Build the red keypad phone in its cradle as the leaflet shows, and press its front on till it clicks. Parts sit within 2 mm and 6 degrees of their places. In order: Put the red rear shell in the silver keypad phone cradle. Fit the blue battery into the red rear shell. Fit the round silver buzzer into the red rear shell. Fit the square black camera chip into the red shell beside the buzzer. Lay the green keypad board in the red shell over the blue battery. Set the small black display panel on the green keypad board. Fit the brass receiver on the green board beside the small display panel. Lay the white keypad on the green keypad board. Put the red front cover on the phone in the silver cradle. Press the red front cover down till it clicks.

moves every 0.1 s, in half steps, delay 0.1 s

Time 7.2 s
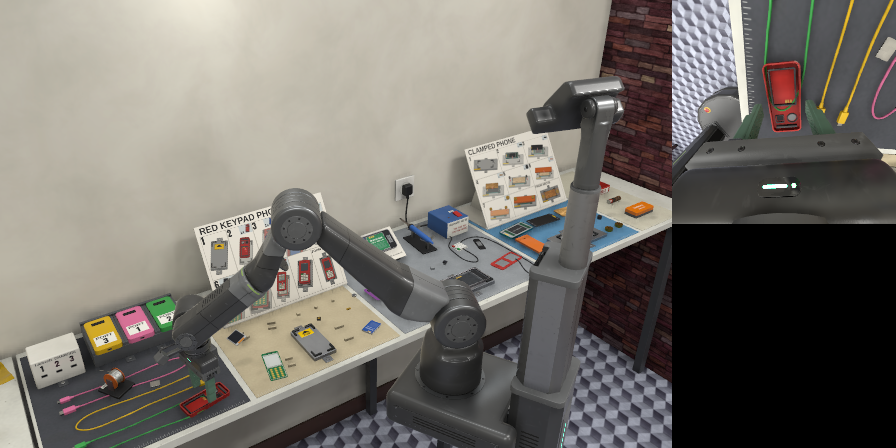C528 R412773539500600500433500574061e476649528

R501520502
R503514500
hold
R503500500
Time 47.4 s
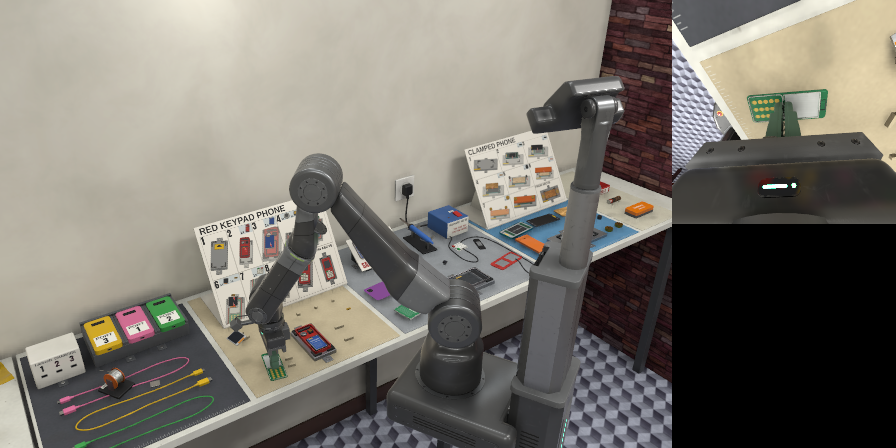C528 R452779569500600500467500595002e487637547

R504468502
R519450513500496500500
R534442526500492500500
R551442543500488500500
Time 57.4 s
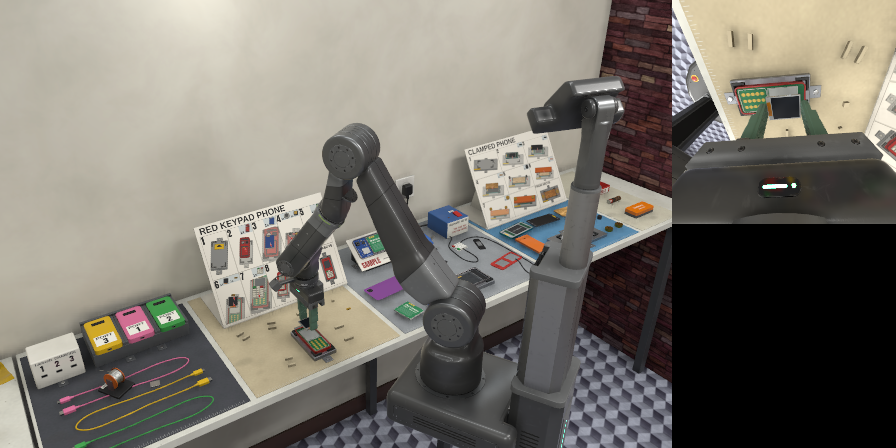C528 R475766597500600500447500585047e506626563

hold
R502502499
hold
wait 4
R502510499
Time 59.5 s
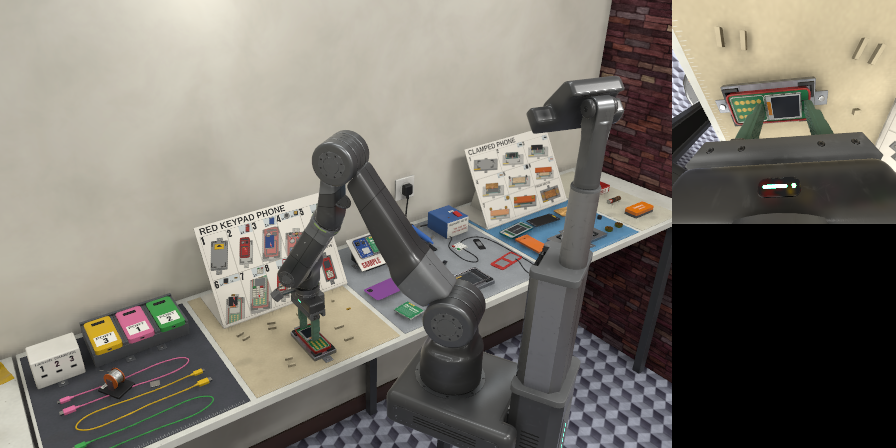C528 R475773597500600500448500585057e500631566

hold
hold
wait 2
R503484500
R505468503500502500500
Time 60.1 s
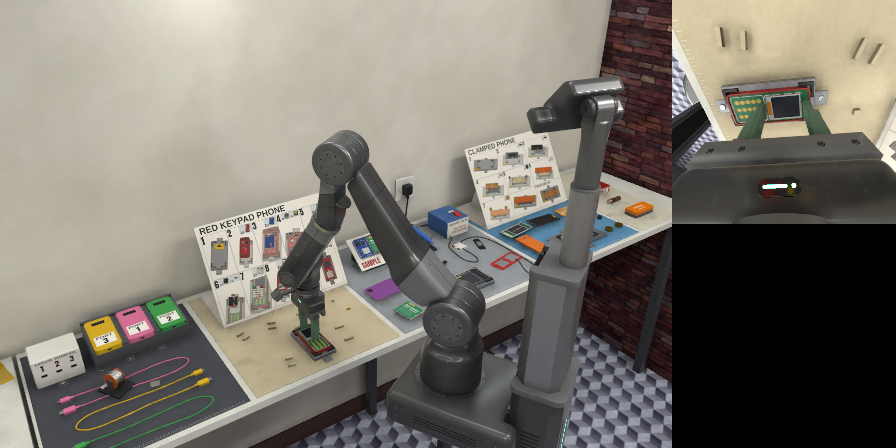C528 R475773597500600500448500585053e500631566

R515462519500522500500
R527468532500546500500
R533476543500560500500
R535482546500564500492
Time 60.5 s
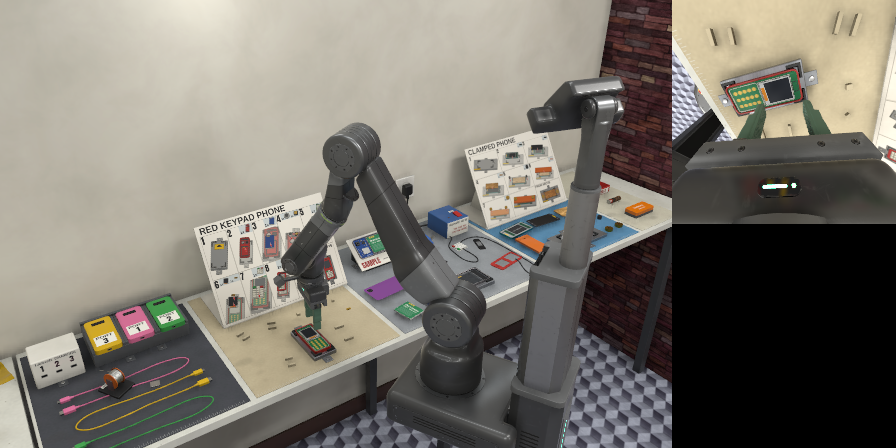C528 R478766601500600500468500595053e506627566

R538486549500566500500
R540488552500566500480
R539492551500566500500
R537498548500566500489
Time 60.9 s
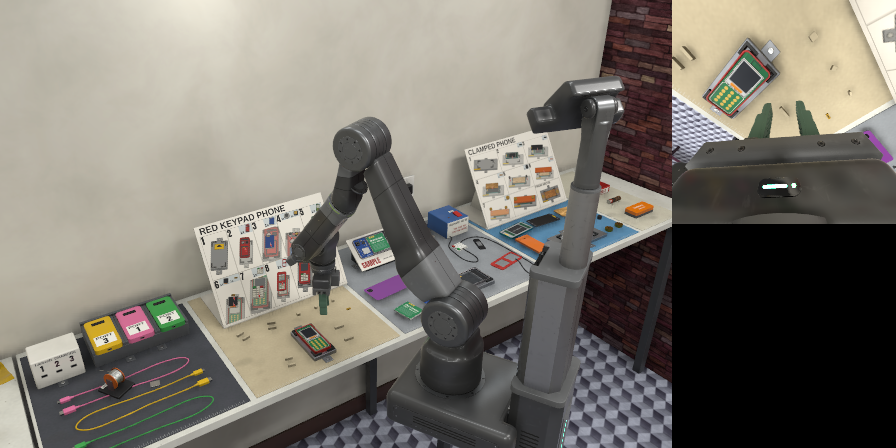C528 R486764612499600500516500599033e512626572

R538502546502566499500
R539506548502564499500
R539510548500564500500
R537514548500566500500
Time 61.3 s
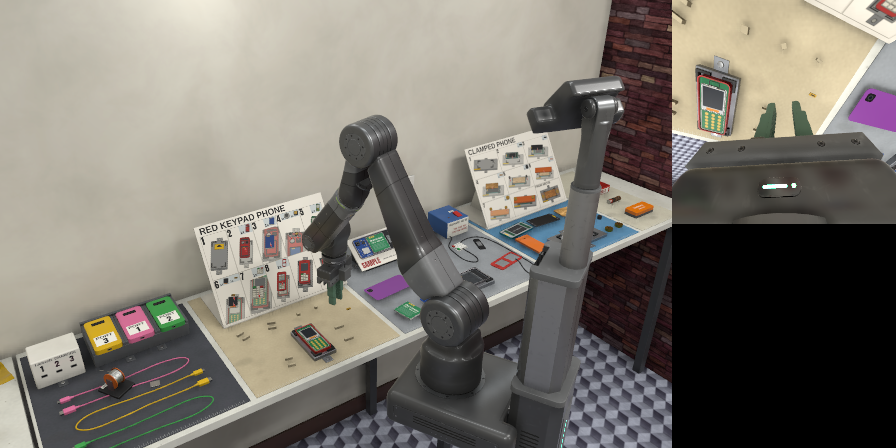C528 R494765623500600500560500580022e516627579

R534516544500560500500
R532516539500550500500
R523514525502534499500
R513514513502518499500
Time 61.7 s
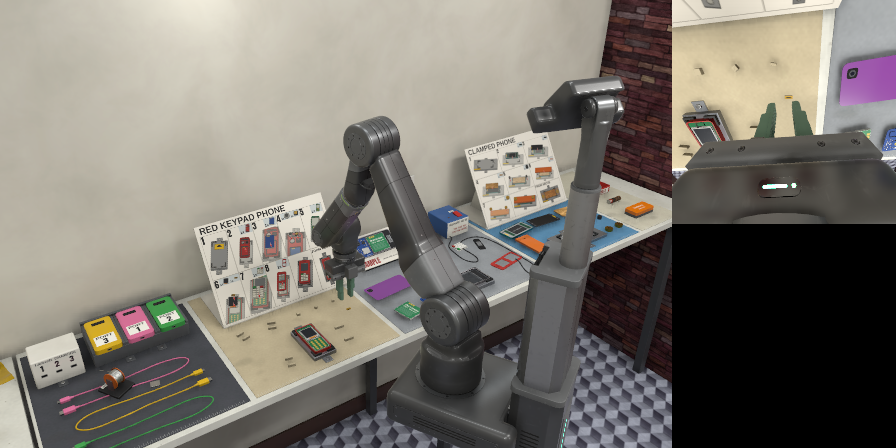C528 R501768632500600499587501549022e518630587

R505514503
R503514500
hold
R500502497
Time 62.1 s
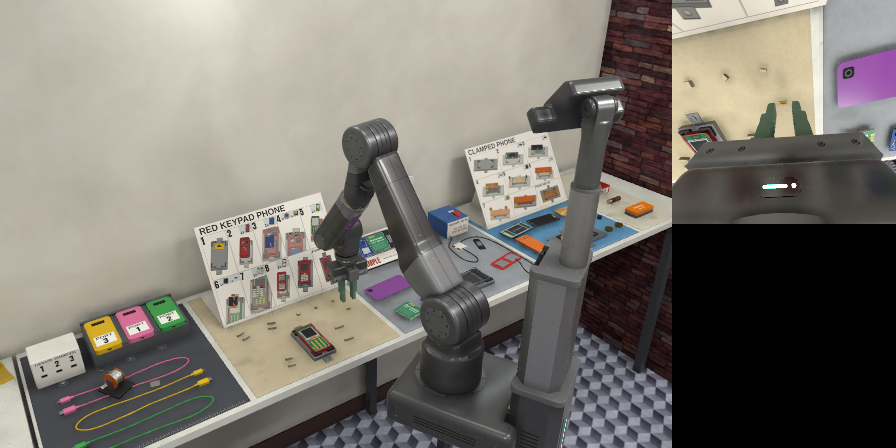C528 R502771633500600500589500545022e517632590

hold
hold
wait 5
R500508497
R500520497
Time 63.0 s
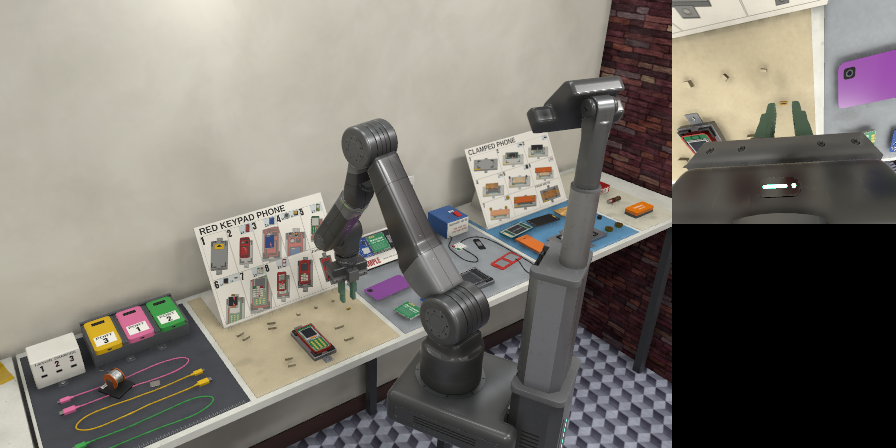C528 R502772633500600500589500545022e517632590

R500528497500502500500
R499526498
R499520498
R502514499
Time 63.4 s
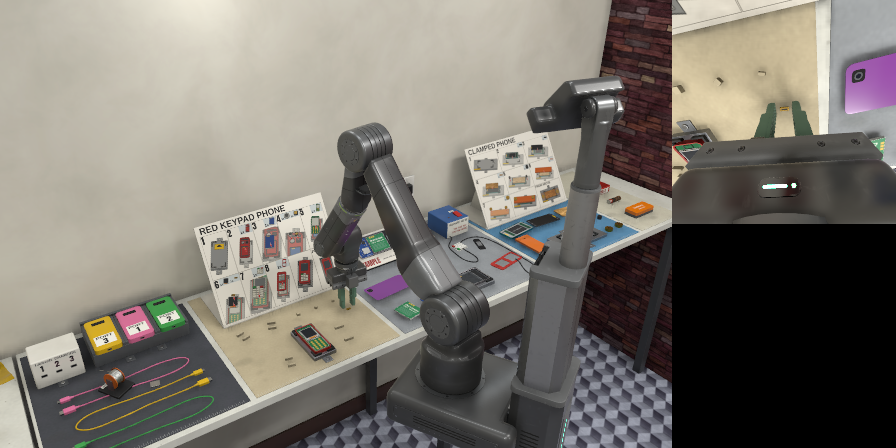C528 R501777633500600500590500544022e514636593

R502506499
hold
hold
R500498497500500500487
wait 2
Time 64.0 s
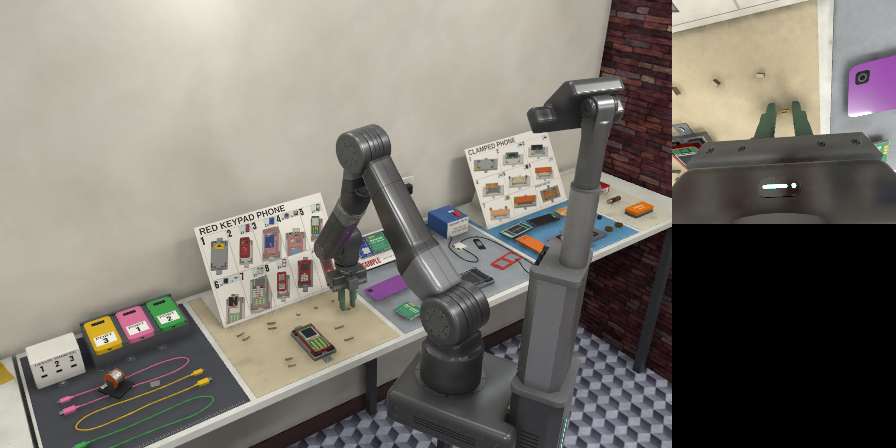C528 R501779633500600500590500544022e513637594

hold
R502500499
hold
R502498499501500502496
hold
R500498497500500500500
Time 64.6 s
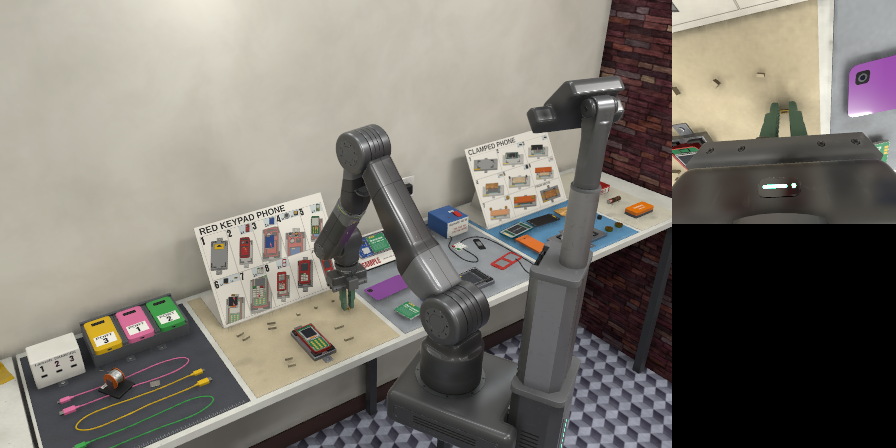C528 R501779633500600500590500544013e513637594

R500500497
hold
hold
R500480497
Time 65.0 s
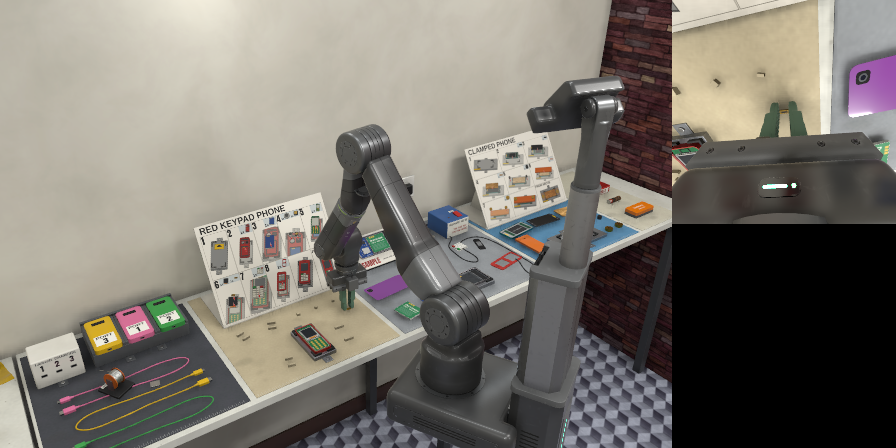C528 R501779633500600500590500544013e513637594

R496460495
R478444477500498500500
R457442458500496500500
R436448439500494500500
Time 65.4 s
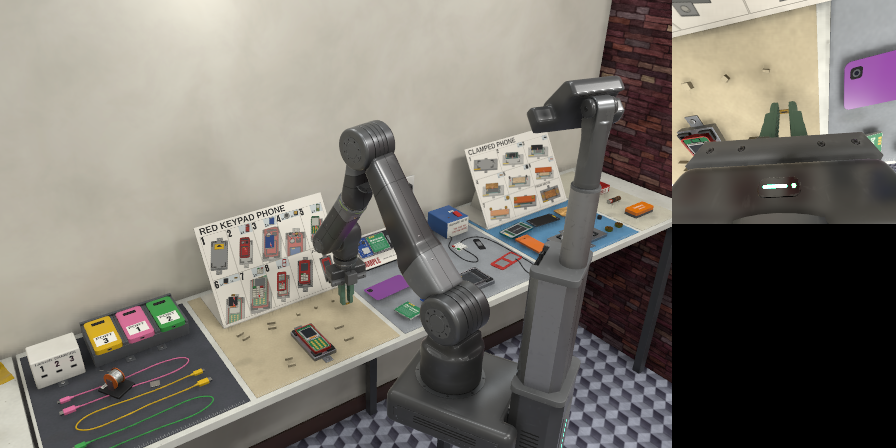C528 R500772632500600500589500545013e515632589

R424460430500494500500
R419478424500494500500
R418492423498492501500
R427500431498494501500
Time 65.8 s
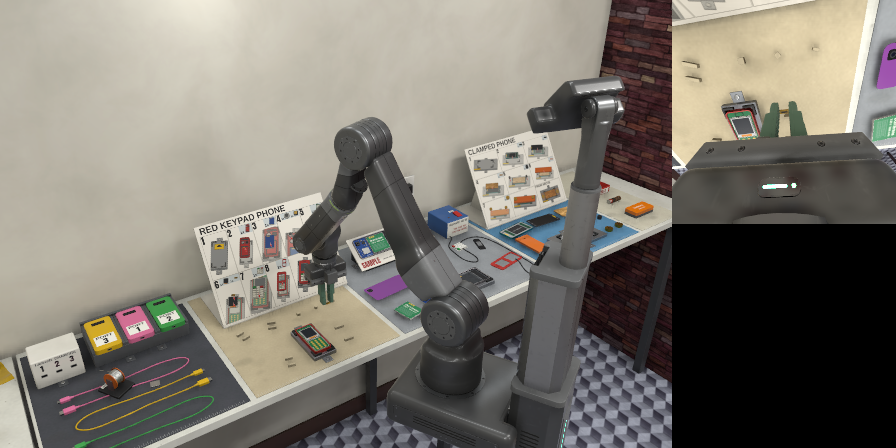C528 R484764618500600501587499548013e512627575

R440502443498496501500
R460506461
R475510476500498500500
R488514489
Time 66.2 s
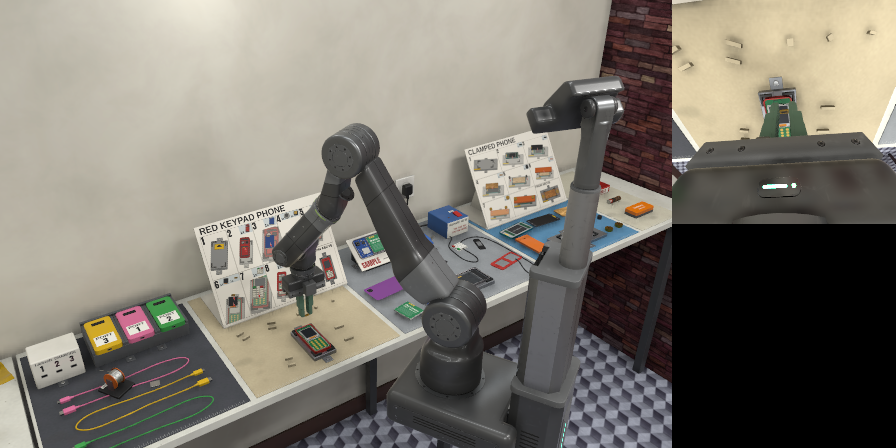C528 R471764605500600500586500551013e505628568

R497514497
R502508499
hold
hold
